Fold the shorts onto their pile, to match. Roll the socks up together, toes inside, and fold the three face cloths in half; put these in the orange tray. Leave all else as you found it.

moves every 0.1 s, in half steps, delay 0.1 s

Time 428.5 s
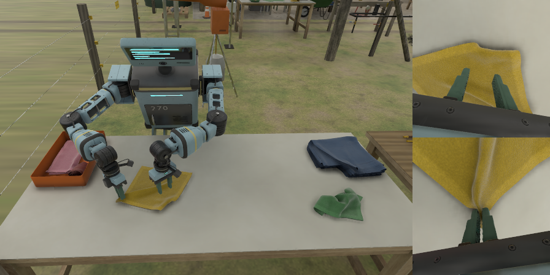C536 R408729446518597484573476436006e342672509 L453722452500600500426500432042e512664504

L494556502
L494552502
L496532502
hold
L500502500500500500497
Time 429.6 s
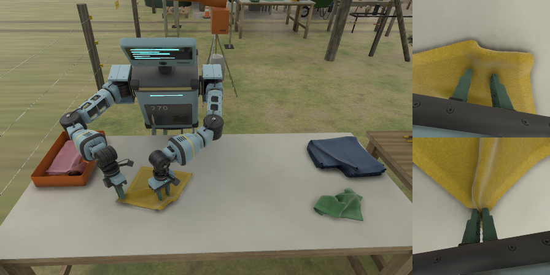C536 R408729446518597484573476436006e342672509 L452733453500600501427500432031e509671505

hold
L500502500500500500492
hold
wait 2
L500502500500500500492
hold
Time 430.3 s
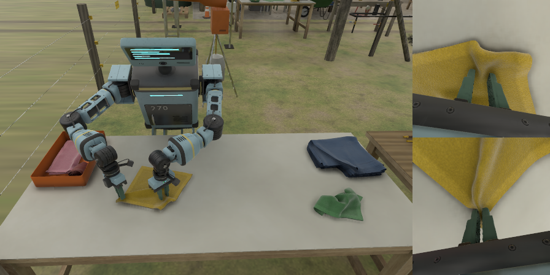C536 R408729446518597484573476436006e342672509 L452733453500600500427500432023e509671505

hold
hold
L502502500500500500493
Le504494500
L502502500
hold
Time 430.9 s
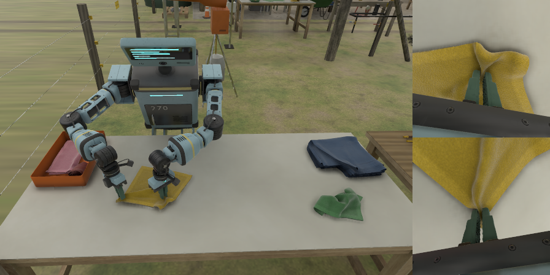C536 R408729446518597484573476436006e342672509 L452733453500600500427500432008e509670505

hold
hold
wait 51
L498480504508500506500
L496460508513500513500
L494448508517500515495
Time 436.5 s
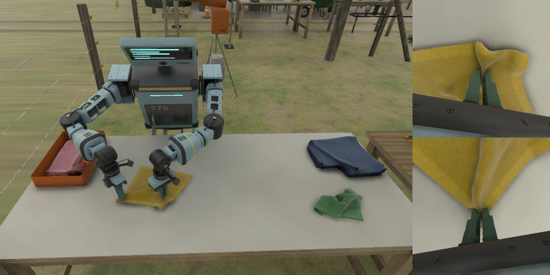C536 R408729446518597484573476436006e342672509 L451730453496600504427500432007e509670504

L491448510517500517500
L491448510517500517500
L493452510515500515500
L496470506510500509500
hold
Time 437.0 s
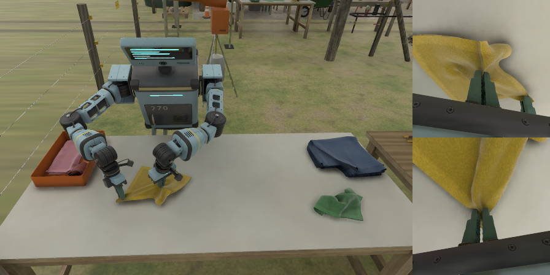C536 R408729446518597484573476436006e342672509 L449716456482597519427500432003e510665504

hold
L500500500
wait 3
L500498498490500491500
L500496496479500481500
L502492496475500477500e504474496
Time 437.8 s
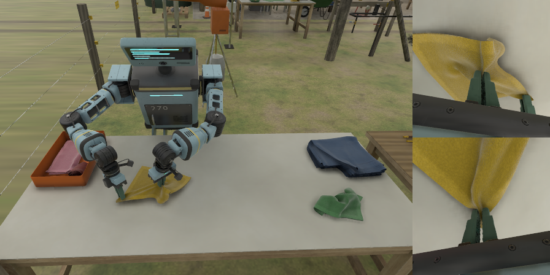C536 R408729446518597484573476436006e342672509 L449716455487598514427500432003e510664504

L502492496477500477500
L502492496477500479500
L500492498475500479500
L502492498475500477500
L502490496477500477500
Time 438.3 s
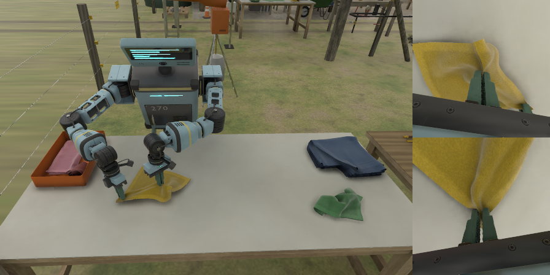C536 R408729446518597484573476436006e342672509 L449714455506600493427500432003e510659503

L500490496477500477500
L500490496477500477500
L502490498477500479500
L502488498475500479500
L502488498475500477500
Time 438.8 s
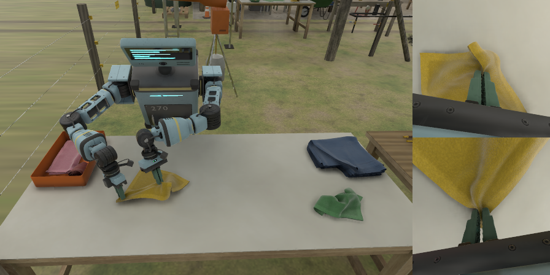C536 R408729446518597484572476436006e342672509 L450711454528591470427500432003e504654503

L502490498479500477500
L502492498487500487500
R498502500500500502500
hold
hold
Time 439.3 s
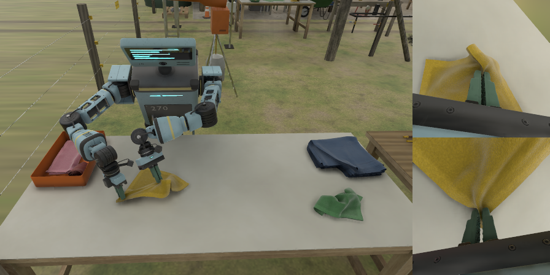C536 R408729446518597484573476436006e342672509 L450709453539582458427499432003e501653504

hold
hold
L500512496504504502500
L498522494508510504500
L496526494510512507500
L496524494510510509500e508506498
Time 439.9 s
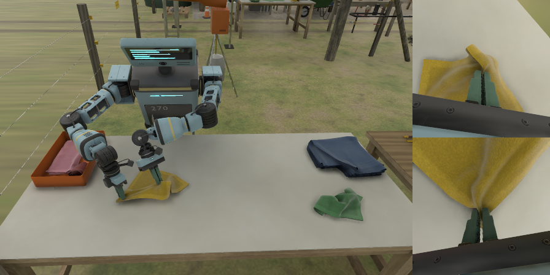C536 R408729446518597484573476436006e342672509 L449712453535584459424500435003e502655503

L498516498506506504500
L498506500
hold
hold
hold
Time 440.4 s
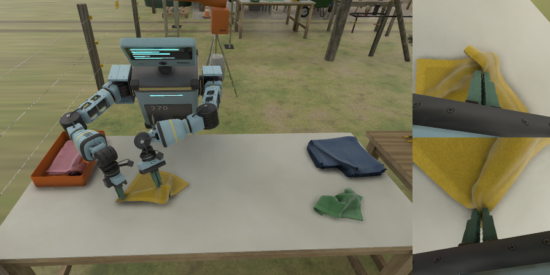C536 R408729446518597484573476436006e342672509 L449715452531587461422500438003e502655503

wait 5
L504506508500504502500
L505512518502506502500
L507516520502506502500
L507516520502506500500
L507516520504506500500
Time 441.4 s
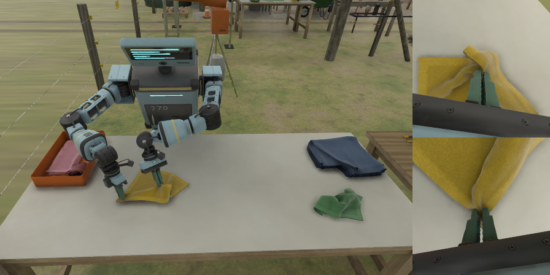C536 R408729446518597484573476436006e342672509 L450718456528587460419500441003e507656503

L505514520504506500500
L505516520502506502500
L507516518502506502500
L507518514504504502500
L503518510506500502500
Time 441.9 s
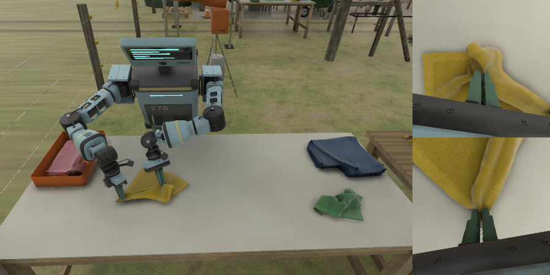C536 R408729446518597484573476436006e342672509 L451722460525589461416500445003e510658503

L504518508508500504500
L504518506510500505500
L504520508510500505500
L504518508508500502500
L504510504
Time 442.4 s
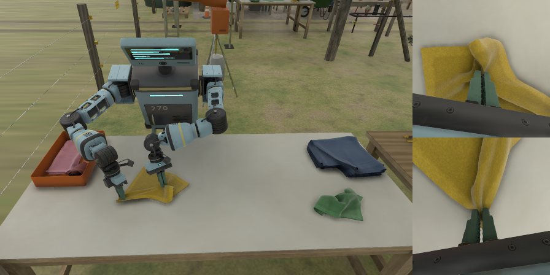C536 R408729446518597484573476436006e342672509 L452727463521592468416500446004e513662503

L504504502502500500500
L504502500
hold
R496502498502500502500 L502502500500500498512
R496508496509502511500 L500502502504500500500
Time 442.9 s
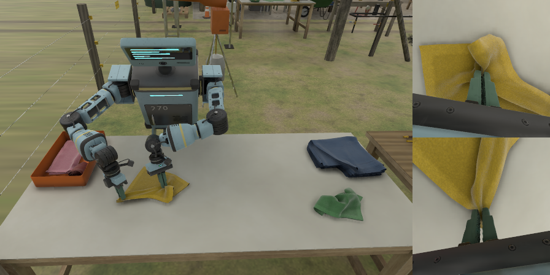C536 R408730446518597484573476436006e343672509 L452728463520593469416499446005e514662504

R496516496517502521500 L498502504508500504518
R498520496521502525500 L498502504508500504500
R496518496521502523505 L498502504508498504500
L500490502508498506500
R498502498504500504511 L502480500508496506500
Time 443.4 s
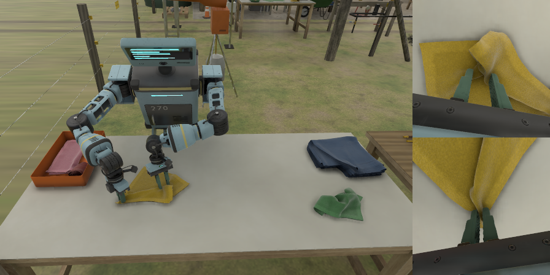C536 R407734445501600500574499433011e355671503 L451728465517595475416500445030e515663504

L504476498510494507500
R498500500500500500511 L504476496510494507504
L506476496510494507500
R498500498500500500512 L504476498510494507500
L504476498510494507500
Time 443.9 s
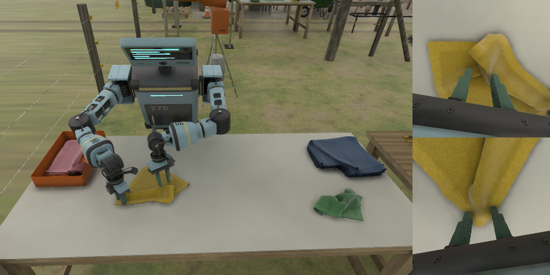C536 R406734445500600500574500433033e355671503 L452723464512598483419500441034e517661504

R498500498 L504478498508496506500
L504486498
L502496498502498502500
hold
hold
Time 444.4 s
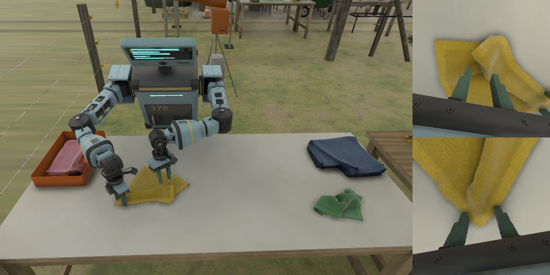C536 R406734445500600500574500433045e356671503 L453718464508599489421500438034e519660504

hold
hold
R500484504 L509492490504488502496e502490500
R502468506 L517484481508474506491
R502460504 L521480477508470508500
R502462506 L521482479508470508495
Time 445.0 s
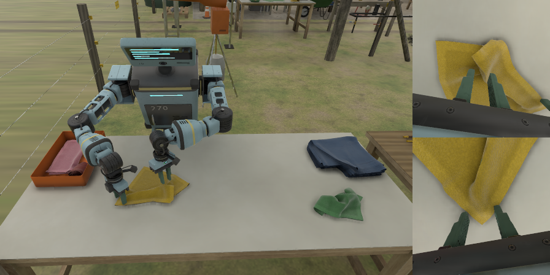C536 R406730445500600500574500433045e355669503 L455716461507600493428500431025e519659504

R500460506 L521482479507470510500
R502464508500502500496 L517482481508472508500
R507478522502514498500e488488503 L511490489506482504500
R512490539502524496497e477494509
R513498547502530496500 L500500500
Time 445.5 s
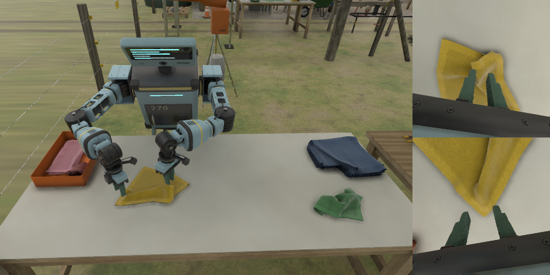C536 R407721449501600501569500428038e351665504 L460712456500600501447501415020e521659504

R513500549502530496497
R515498549502530496500
R515498549504530496496
R515498549504530496500
R513498547502530496497
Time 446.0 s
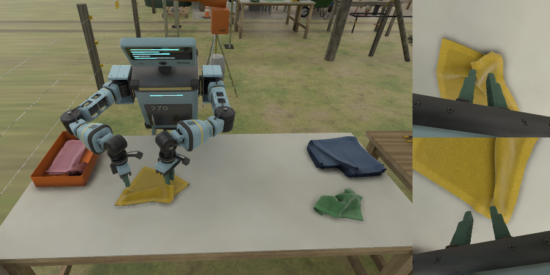C536 R411720461504600502548500412031e346667506 L460712456500600501447501415020e521659504

R513498547502530496500
R513498547504530496497
R513498547504530496500e488500507
R515498547502530496496
R515498547502530496500
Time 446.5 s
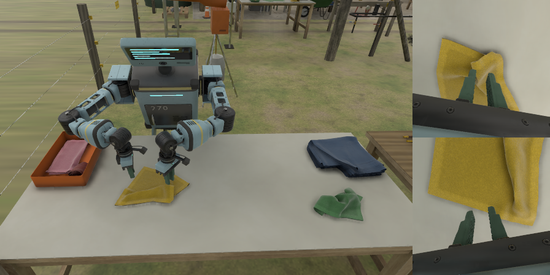C536 R415719476508600502518501402021e341668509 L460712456500600501447501415020e521659504

R513498547504530496497
R514498545504530496500
R513498547502530496497
R513498547502530496500
R514498543502528496500
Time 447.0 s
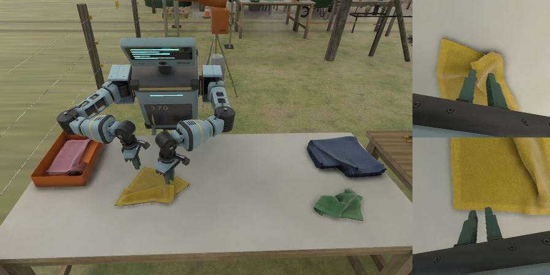C536 R419719489512599501490502401015e338670511 L460712456500600501447501415020e521659504

R509498527502518498500
hold
hold
hold
R504504500 L494506494498512500497
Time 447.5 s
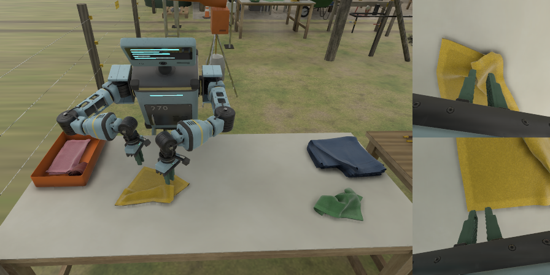C536 R420718493513599501479503402015e338671512 L460712456500600501447501415020e521659504

R508508502 L491512487496526498496
R510508503 L489514485496530498500
R508508502 L487512487498530498500
R508508502 L489514487498530498500
R508508502 L487514485496530498496
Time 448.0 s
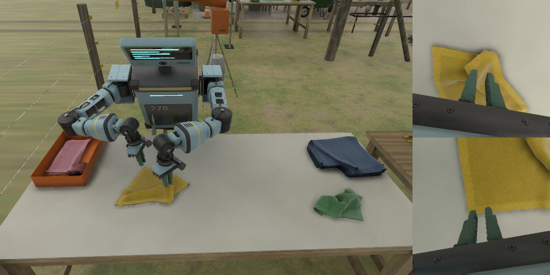C536 R422720494513599501479504402015e340672511 L458715454501600498431500428016e517660504

R510508501 L487512485496530498500
R510508501 L487512487496530498500
R508506502 L489514485496530498500
R508506502 L489514485496530496497e478498499
R508508502e504498496 L487514487496530496500e480496499
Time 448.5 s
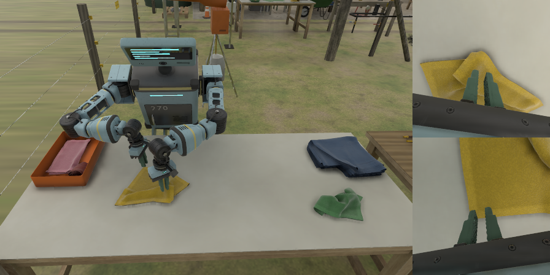C536 R425722494513599501479504402015e342674510 L454719449502600494411499454008e510661503

R508510500 L487514487496528498500
R506524500 L493530490498518500500
R504540502 L496548494
R502546500 L498556496
R502544500 L498552498
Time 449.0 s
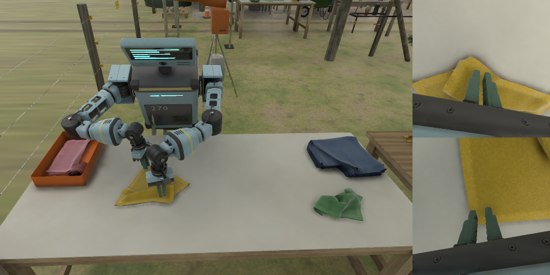C536 R426728495513599501479504402015e343676510 L451726447503600492405500469008e507664504

R502528502 L500532498
L500510500
hold
hold
hold
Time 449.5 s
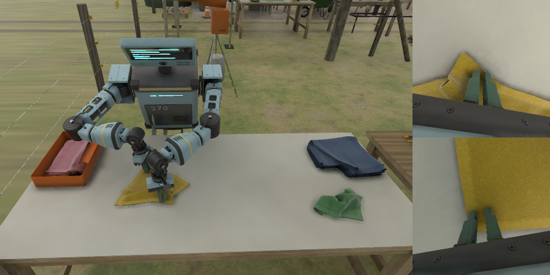C536 R427734495513599501479503402015e343679510 L451733446502600492405500469008e505668504

hold
R495502512
R491502524
R486502529
R486502531
R488502531
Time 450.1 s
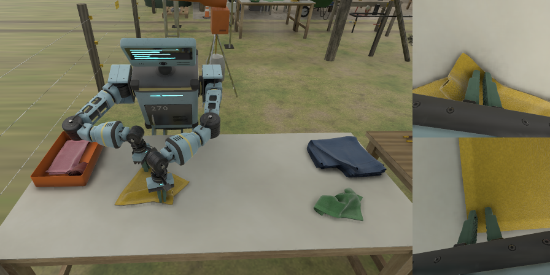C536 R425734500513599500479503402015e340679512 L451733447502600492405500469008e505668504

R488502529
R488502529
R488502531
R488502531
R488502531
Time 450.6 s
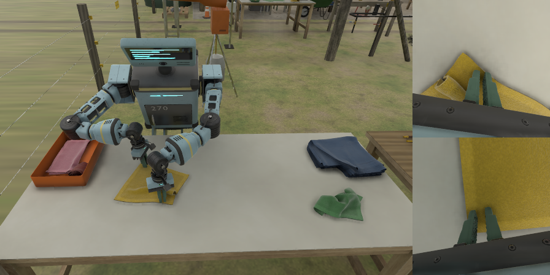C536 R422733507513599500479503402015e338680515 L451733446502600492405500469008e505668504

R488502531e485496509
R488502529
R493502518
hold
hold
